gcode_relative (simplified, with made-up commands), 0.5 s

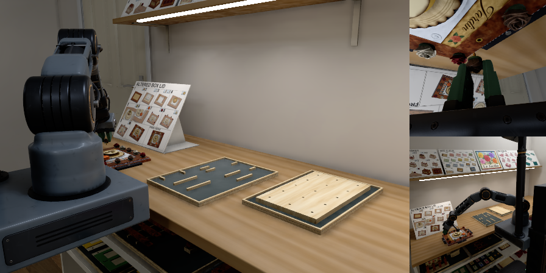R 426 573 868, 35 39 -85, -76 65 -1, 17. Base. Camera -180 -663 1165, 66 71 -22, 73 -68 -1

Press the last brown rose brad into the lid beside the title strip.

G91 G1 X-3.6 Y6.8 Z-8.3 A0.4 B0.1 C0.5 S12.9
